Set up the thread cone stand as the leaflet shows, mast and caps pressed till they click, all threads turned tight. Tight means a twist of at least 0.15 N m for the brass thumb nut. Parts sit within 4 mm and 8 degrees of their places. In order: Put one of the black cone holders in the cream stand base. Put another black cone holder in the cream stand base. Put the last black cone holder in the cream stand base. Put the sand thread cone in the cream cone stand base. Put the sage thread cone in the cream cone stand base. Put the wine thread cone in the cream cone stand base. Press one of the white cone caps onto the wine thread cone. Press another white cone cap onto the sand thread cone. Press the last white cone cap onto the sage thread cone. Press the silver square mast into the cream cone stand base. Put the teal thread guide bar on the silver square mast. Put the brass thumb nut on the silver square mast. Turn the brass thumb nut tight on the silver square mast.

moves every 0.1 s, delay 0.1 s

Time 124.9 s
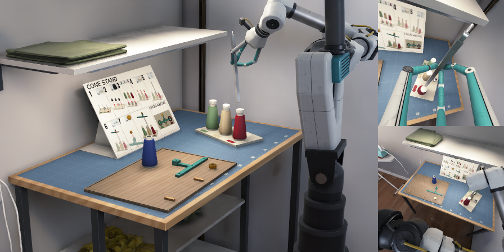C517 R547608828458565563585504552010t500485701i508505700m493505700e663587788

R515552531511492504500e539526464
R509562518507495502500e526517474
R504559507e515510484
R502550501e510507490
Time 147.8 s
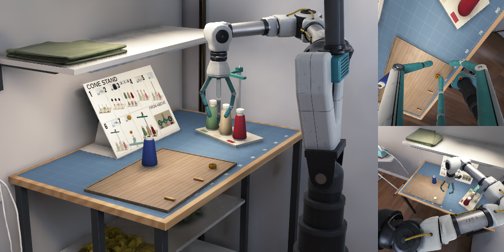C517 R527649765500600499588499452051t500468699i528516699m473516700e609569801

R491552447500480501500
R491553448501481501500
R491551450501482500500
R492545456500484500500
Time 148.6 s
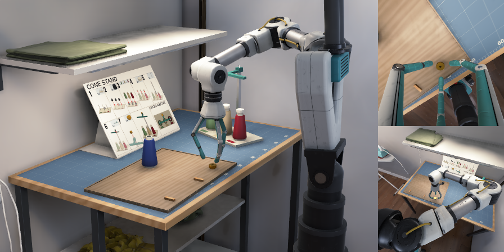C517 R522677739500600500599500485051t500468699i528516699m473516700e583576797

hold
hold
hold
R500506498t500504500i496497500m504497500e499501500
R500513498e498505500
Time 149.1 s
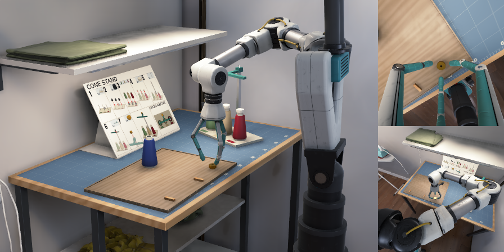C517 R522677739500600500599500486049t500469699i527516699m473516700e583576797

R500518498t500504500i496498500m504497500e497506500
R500517499t500504500i496498500m505497500
R501512499t500504500i496498500
Rt500504500i496498500m505498500
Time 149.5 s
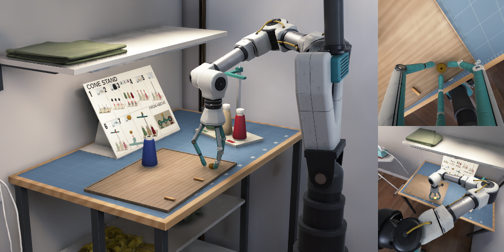C517 R522682738500600500599500486036t500475699i521512699m480511700e581578797

Rt500504500i496498500m505498500
Rt500504500i496498500m505498500
Rt500504500i496498500m504497500
Rt500504500i496498500m504497500
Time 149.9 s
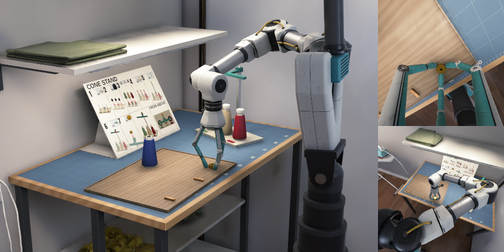C517 R522683739500600500599500486025t500480699i517510700m485509700e581578797

Rt500504500i501500500m500499500
Rt500503499i496497498m505497498
R500497499t500507497i489493496m512493495
R500487499t500512496i482490494m518489493
R501473500t500513496i482491494m518490493
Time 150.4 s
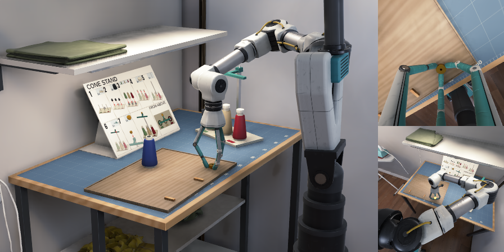C517 R522683739500600500599500486022t500482699i516508699m486508699e582578797

R502455506500498500500
R505442513500495500500
R508435524500490500500m518490493e538477507
R511435533500486499500i483492494e545480508
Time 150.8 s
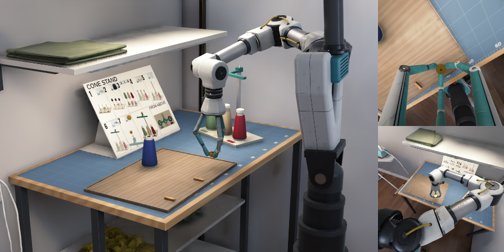C517 R523668742499600500599501490022t500483699i516508699m486508699e588573798

R514438542500483499500e550484507
R515441548500480499500e553490507
R516444552500479500500e553494504
R517445554500478500500e549497502
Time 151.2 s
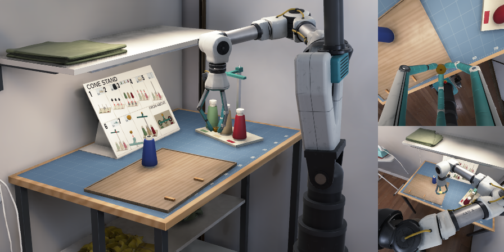C517 R527650756499600500600501509022t500483699i515509699m486508699e604568801

R517448555500478500500e546500501
R517449557501477500500e539500499
R518451558501477499500e535501499
R518453559501476499500e529500498
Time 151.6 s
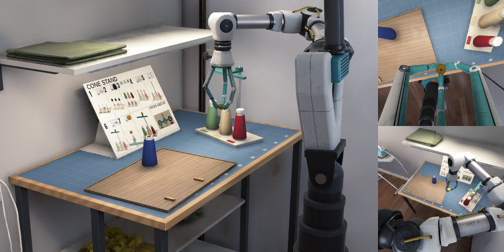C517 R531636772499600499596501529022t500483699i515509699m486508699e614568801

R519455561501475499500i482493494
R520459563501474500500
R520462565501474500500
R521466566500473500500
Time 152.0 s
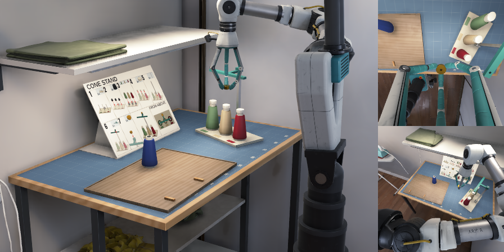C517 R537622794499600499583501556022t500483699i515509699m486508699e624568800

R521470566501473500500
R521474567501473500500
R521478567501473500500
R520481567501473500500e500495499
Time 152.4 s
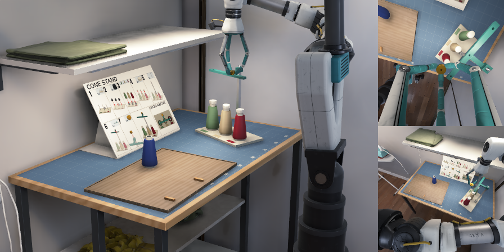C517 R543613815499600499564501577022t500483699i515509699m486508699e627568800

R520484566501473499500e497493499
R520487564501474500500
R517493554501477500500
R514500542501482500500
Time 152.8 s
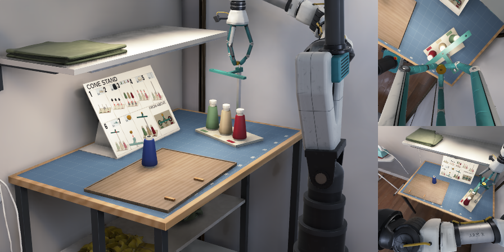C517 R548610835499600498541502591022t500483699i515509699m486508699e625566800

R509503525
R505502512
hold
hold
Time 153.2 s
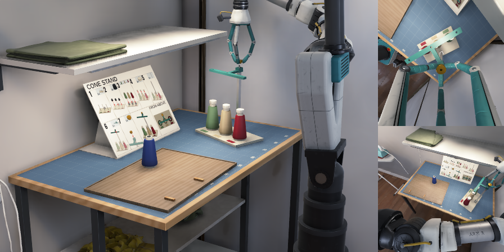C517 R550611842500600499532501595022t500483699i515509699m486508699e624566800

hold
R501499499501500500500
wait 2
R500500498
R500502497
R500505497
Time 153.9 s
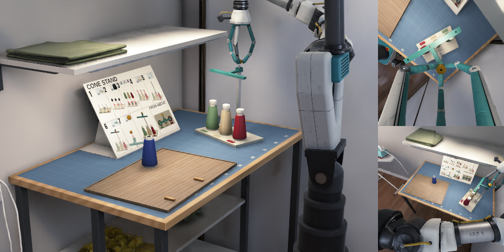C517 R550611842500600500532500595022t500483699i515509699m486508699e625566800

R501507497
R501507498
R501507498t500511496m519491493
hold
